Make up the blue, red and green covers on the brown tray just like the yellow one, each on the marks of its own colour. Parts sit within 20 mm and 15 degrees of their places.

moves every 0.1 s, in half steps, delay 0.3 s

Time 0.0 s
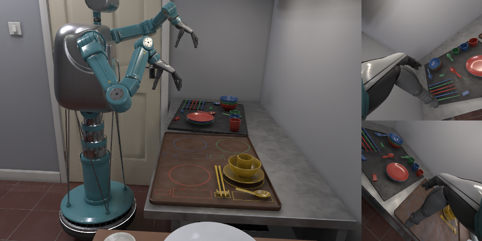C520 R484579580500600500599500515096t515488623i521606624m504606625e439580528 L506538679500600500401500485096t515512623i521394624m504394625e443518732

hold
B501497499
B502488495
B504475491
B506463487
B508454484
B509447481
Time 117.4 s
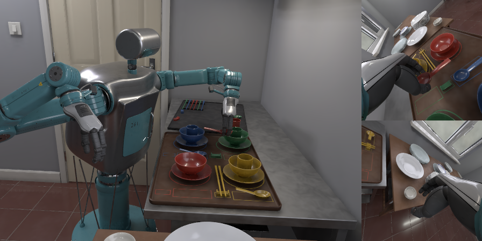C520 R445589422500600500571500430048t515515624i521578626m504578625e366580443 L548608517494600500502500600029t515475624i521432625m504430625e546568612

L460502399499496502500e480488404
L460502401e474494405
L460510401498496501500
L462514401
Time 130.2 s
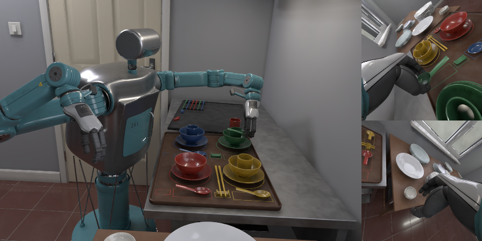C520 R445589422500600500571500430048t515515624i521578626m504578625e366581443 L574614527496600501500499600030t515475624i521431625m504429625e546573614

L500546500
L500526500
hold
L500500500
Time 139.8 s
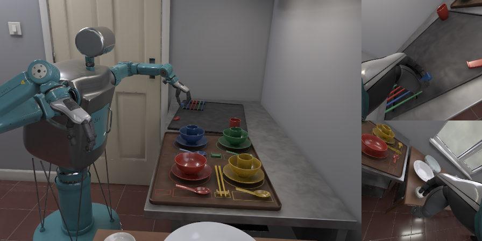C520 R432589435500600500588500452048t515515624i521578626m504578625e351581433 L504620663500600500400500503014t515466624i521438625m504437625e413578693

L489488392498534502500
L491494392500534502500
L491498392500532500500
L489500390498532500500e568486476
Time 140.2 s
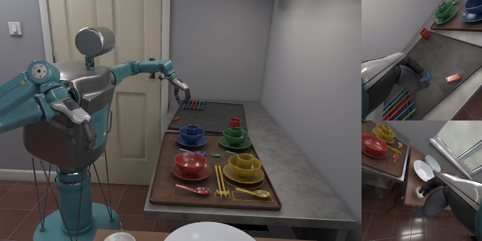C520 R432589435500600500588500452048t515515624i521578626m504578625e351581433 L502614642501600500403500526014t515466624i521438625m504437625e421576692

L489498392498532500500e568480472
L491498392498532500500e572480463
L491500392500532500500e576486457
L491500390498532500500e576482449
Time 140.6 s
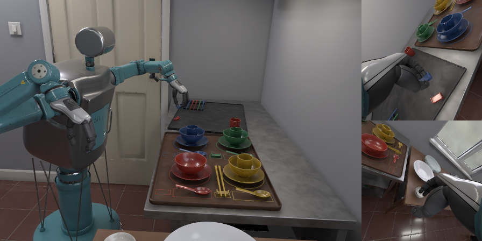C520 R432589435500600500588500452048t515515624i521578626m504578625e351581433 L500613619500600500412500548014t515466624i521438625m504437625e435574688

L491500390498532500500
L491500392500534500500
L489500392500534500500
L489500392498532500500
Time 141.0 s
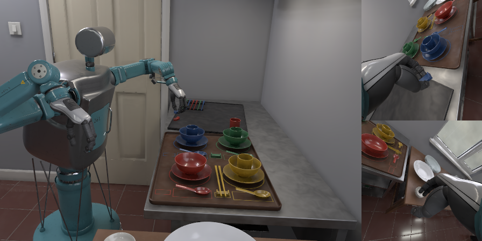C520 R432589435500600500588500452048t515515624i521578626m504578625e351581433 L498613596500600500426500567014t515466624i521438625m504437625e451570679

L491500392498532500500
L491502392498532500500e553492414
L491506392498532500500
L491508392498532500500
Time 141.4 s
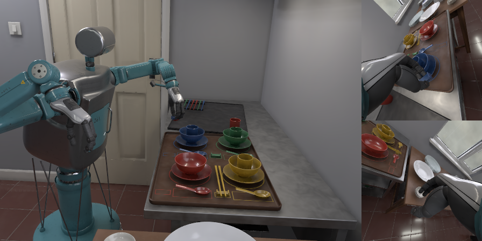C520 R432589435500600500588500452048t515515624i521578626m504578625e351581433 L496613573500600500445499583014t515466624i521438625m504437625e466568664

L489516392500532500500
L489524394500532498500
L491538402498532498500e521524406
L493552412498532500500
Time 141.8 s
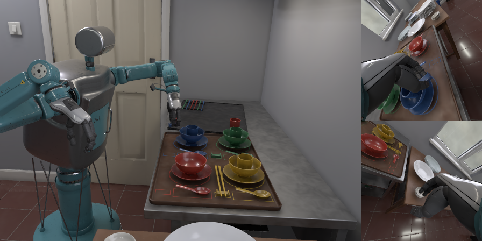C520 R432589435500600500588500452048t515515624i521578626m504578625e351581433 L494614550499600500466500594014t515466624i521438625m504437625e477568644

L496564436498530500500
L498570460498524500500
L498560482498514500500
L500544496500506498500
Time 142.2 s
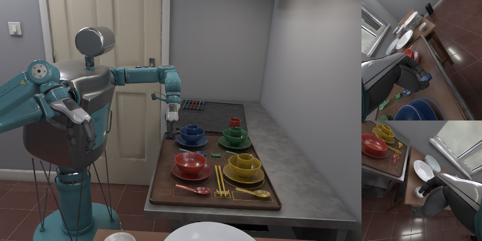C520 R432589435500600500588500452048t515515624i521578626m504578625e351581433 L492622529499600500490500599014t515466624i521438625m504437625e482573624

L500524502500502498500
hold
hold
hold
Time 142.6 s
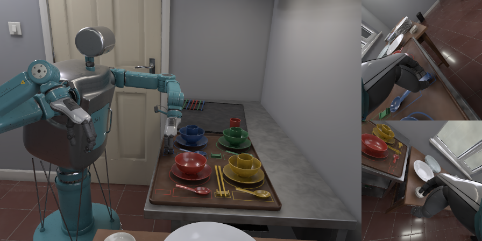C520 R432589435500600500588500452048t515515624i521578626m504578625e351581433 L492634523499600500502500600014t515466624i521438625m504437625e482582617

Lt500495499i500502500m500501500
Lt500499500i500501500m500501500
Lt500501500i500499500m500499500
Lt500502500i500499500m500498500
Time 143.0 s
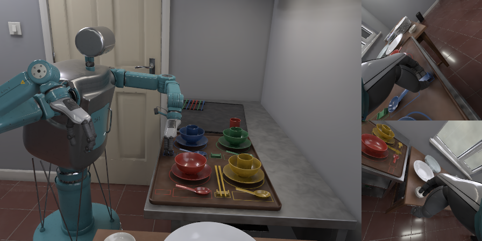C520 R432589435500600500588500452048t515515624i521578626m504578625e351581433 L492635523500600500502500600014t515466624i521438625m504437625e482583618

Lt500502500i500498500m500497500
Lt500503500i500497500m500497500
Lt500504500
Lt500504500
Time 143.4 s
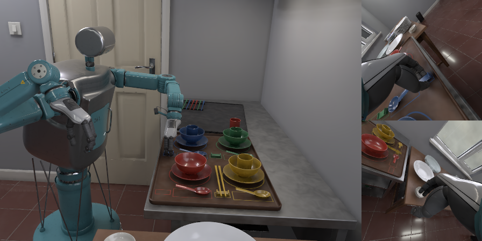C520 R432589435500600500588500452048t515515624i521578626m504578625e351581433 L492635523500600500502500600018t515468624i521436625m504435625e482583618

Lt500503500i500499500
Lt500502500
L500484500500498500500i500499500
L502454502500496500500e502468502
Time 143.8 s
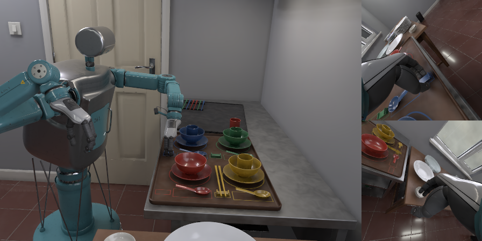C520 R432589435500600500588500452048t515515624i521578626m504578625e351581433 L492635523500600500502500600024t515472624i521433625m504433625e482583618

L506426514500490500500t500495500i500504500m500504500e502450518
L510414536500482500500e498444538
L514420562500476500500m500504500
L521434584500476500500t501500500i500499500m500499500
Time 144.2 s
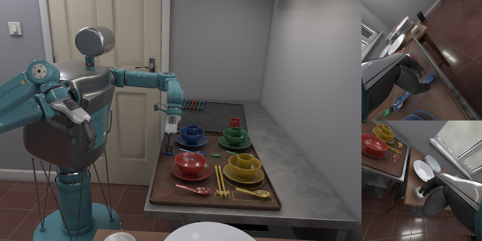C520 R432589435500600500588500452048t515515624i521578626m504578625e351581433 L492629524500600500500500600026t515473624i521433625m504433625e482580618

L527454596500476502500t501497499i500502500m500501500
L531470604502476502500t500499500i500501500m500502500
L529482608502476500500i500501500m500501500e469488594
L529490608500476500500t500494499i499503499m500502500e463492592
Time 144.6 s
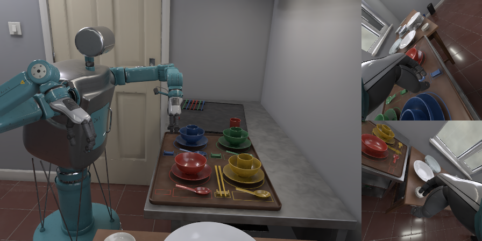C520 R432589435500600500588500452048t515515624i521578626m504578625e351581433 L496613538500600499483501599018t515469624i521436625m504436625e481570630

L529494608500476500500t500499500i500501500e459500586
L529498608502476500500t500498500i500501500m500501500e455504580
L529500608502476500500t500495498i500504499m500502499e453504572
L531502608502476502500t500501500i500499500m501500500
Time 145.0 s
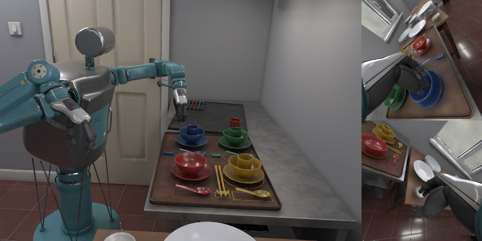C520 R432589435500600500588500452048t515515624i521578626m504578625e351581433 L502610561500600499465501594012t515465624i521438625m504438625e474568650

L531500610500474502500t500497500i500502500m500502500
L531500610500474500500t501495498i500503499m500502499
L529500608502476500500t501491497i500506498m500503499
L529500608502476500500t500505501i500498501m500499501
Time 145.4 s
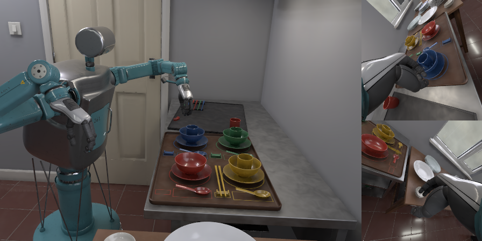C520 R432589435500600500588500452048t515515624i521578626m504578625e351581433 L508610584499600500449500586009t515463623i521440624m504439625e464569666

L529500608500476500500i500496502e450502538
L531500608500476500500t499509503
L531500608502476500500
L529502608502474500500
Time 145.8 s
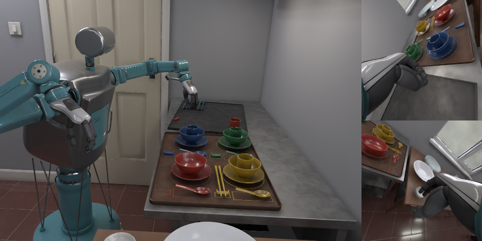C520 R432589435500600500588500452048t515515624i521578626m504578625e351581433 L514609607500600499434500575005t516461622i521442624m504440625e453572678

L529500610502474500500
L529500610500476500500
L531500608500476500500
L531502608502476498500
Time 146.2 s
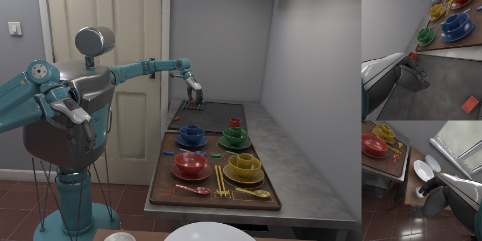C520 R432589435500600500588500452048t515515624i521578626m504578625e351581433 L521610630500600500422500562013t515467624i521439626m504439626e444573684

L529504608502476498500
L529508608502474500500
L529512608502474500500e502496500
L529520606502476500500
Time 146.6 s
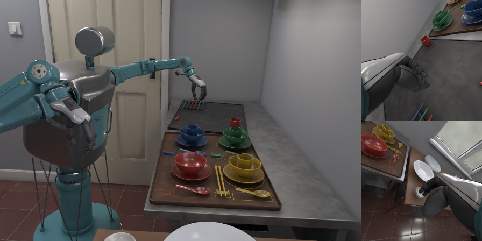C520 R432589435500600500588500452048t515515624i521578626m504578625e351581433 L527610654500600499412500547013t515467625i521439626m504439626e440574686

L529532600500476500500
L527550590500476500500
L520560568502478498500
L510562542502482498500
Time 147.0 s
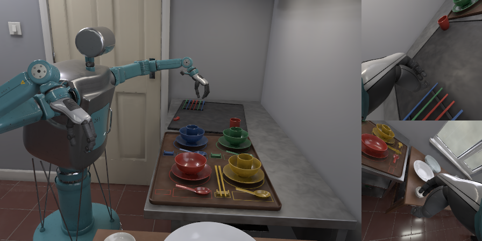C520 R432589435500600500588500452048t515515624i521578626m504578625e351581433 L533613677500600500405500530013t515467625i521439626m504439626e440574686

L504548518502488500500
L502524506
hold
hold
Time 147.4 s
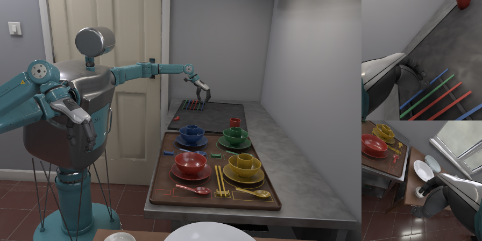C520 R432589435500600500588500452048t515515624i521578626m504578625e351581433 L537625689500600500401500516013t515467625i521439626m504439626e443577685

L500514498500500498500
L500526500
L500528500
L500522500t500496500i500503500m500503500
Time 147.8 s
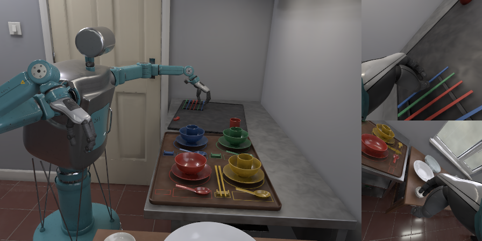C520 R432589435500600500588500452048t515515624i521578626m504578625e351581433 L537627689500600500401500515013t515467625i521439626m504439626e443577685

L500514498t500494500i500506500m500506500
L500508500t500494500
Lt500495500i500506500m500506500
Lt500498500i500505500
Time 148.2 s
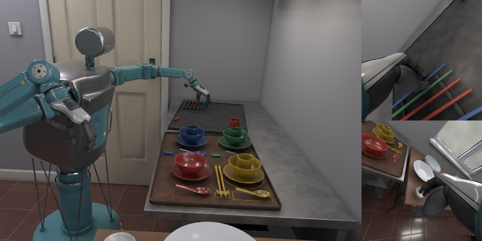C520 R432589435500600500588500452048t515515624i521578626m504578625e351581433 L537633689500600500401500515010t515466625i521440626m504441626e443579685

Lt500496498i500503498m500502498
L500500500t501491496i499505497m500502498
L500496500t501488495i499505497m500502498
L500486500
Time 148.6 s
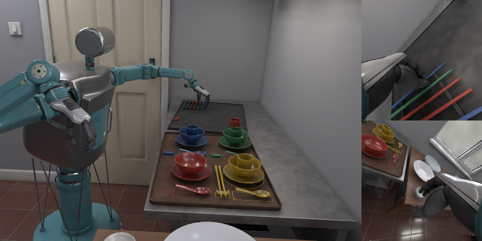C520 R432589435500600500588500452048t515515624i521578626m504578625e351581433 L537633689501600500401501515002t515463625i521446626m504446626e443579685

L500464500t501490497i500506498
L500448500
L500460500t501491497m500504498
hold
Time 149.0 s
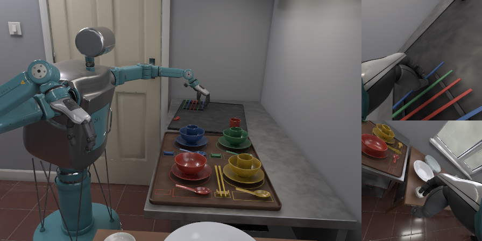C520 R432589435500600500588500452048t515515624i521578626m504578625e351581433 L537631689500600500401500515001t515461624i521445625m504445625e443579685

hold
hold
hold
L496472482500498500500
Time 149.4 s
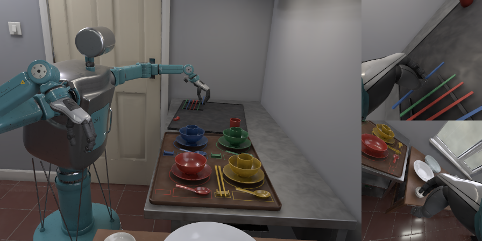C520 R432589435500600500588500452048t515515624i521578626m504578625e351581433 L537625689500600500401500515001t515461624i521445625m504445625e442577685

L490448462
L480444434500498500500e476480512
L471458410
L469472396498498500500
L467482392
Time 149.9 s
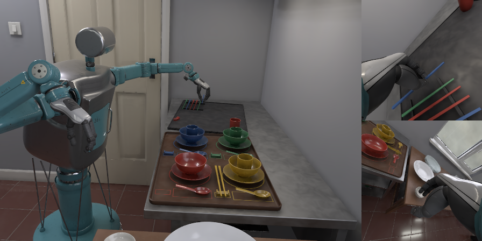C520 R432589435500600500588500452048t515515624i521578626m504578625e351581433 L536619686501600500401501514001t515461624i521445625m504445625e441576686

L467488390498498502500
L467494390
L467498390498498502500
L465500390
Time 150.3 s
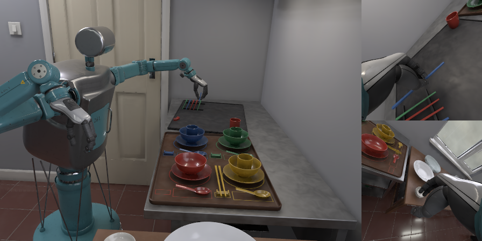C520 R432589435500600500588500452048t515515624i521578626m504578625e351581433 L529613665501600500401501513001t515461624i521445625m504445625e436574688

L465500390498498500500e526490488
L467500390498498500500e540486478
L467498390e548488472
L467500390498496502500e554486466
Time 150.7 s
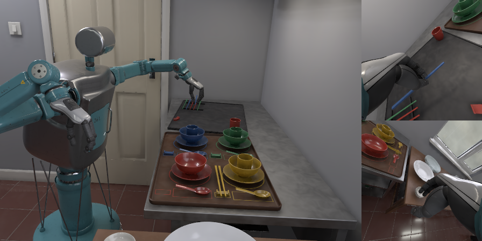C520 R432589435500600500588500452048t515515624i521578626m504578625e351581433 L522612642500600500401500511001t515461624i521445625m504445625e439574686

L467500390
L467500390
L467500390500498500500
L467500392498498500500e567482428
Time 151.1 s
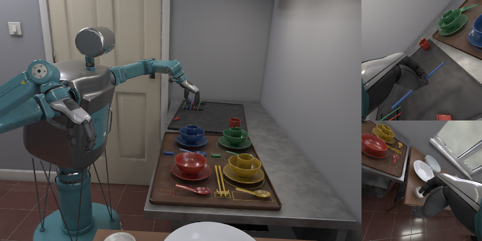C520 R432589435500600500588500452048t515515624i521578626m504578625e351581433 L515612618500600499400500509001t515461624i521445625m504445625e448571681

L465500392498498500500e565482420
L467500390e563482410
L467500390498498500500e557480402
L467500390
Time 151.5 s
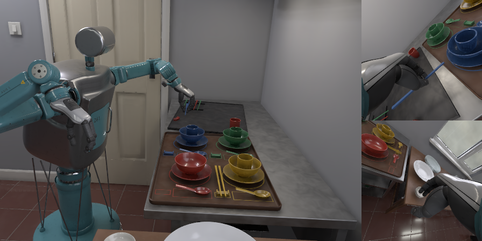C520 R432589435500600500588500452048t515515624i521578626m504578625e351581433 L508612595500600498400500508001t515461624i521445625m504445625e462568668

L467504392500498502500
L465508392500498502500
L467514392498498500500
L467522392498498498500e517502386
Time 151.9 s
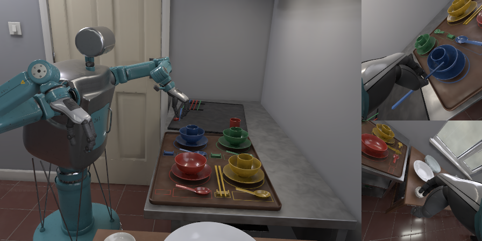C520 R432589435500600500588500452048t515515624i521578626m504578625e351581433 L501611571500600498400500506001t515461624i521445625m504445625e475564648

L469538398e509510392
L471552410498498500500e501526398
L480568434e499538428
L488576460t500491497i499507497
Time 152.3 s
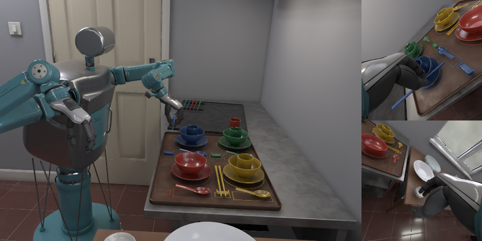C520 R432589435500600500588500452048t515515624i521578626m504578625e351581433 L494615548500600497400500504001t515461624i521445625m504445625e481564623

L496566482
L498548496500498500500
L500526500
hold
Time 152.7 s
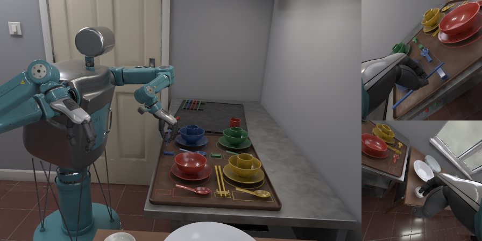C520 R432589435500600500588500452048t515515624i521578626m504578625e351581433 L489628534500600497400500503001t515461624i521445625m504445625e481571607

hold
hold
Lt500496499i500503499m500502499
Lt499500500i500501500m500501500
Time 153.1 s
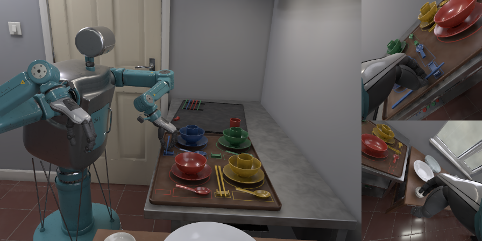C520 R432589435500600500588500452048t515515624i521578626m504578625e351581433 L489635533500600497400500502001t515461624i521446625m504445625e481575605

Lt500501500i500499500m500499500
Lt500501500i500498500m500498500
Lt500501500
hold
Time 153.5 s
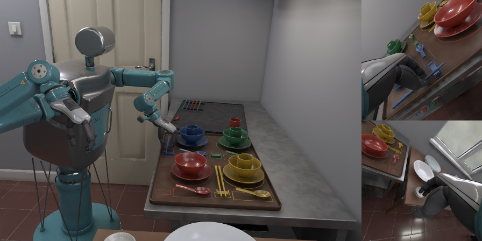C520 R432589435500600500588500452048t515515624i521578626m504578625e351581433 L489635533500600497400500502002t514462624i521445625m504445625e481575606

Lm500499500
Li500499500m500499500
L500484502m500499500
L500454502500502500500t501501500
L504428514t501504500i500497500m500497500e500456520
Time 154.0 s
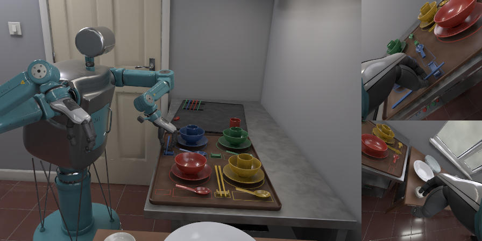C520 R432589435500600500588500452048t515515624i521578626m504578625e351581433 L489635533500600497400500502005t514464624i521443625m504443625e481575606

L510416536e500446542
L516426564500502500500
L523448588t500501500
L527472602502502500500
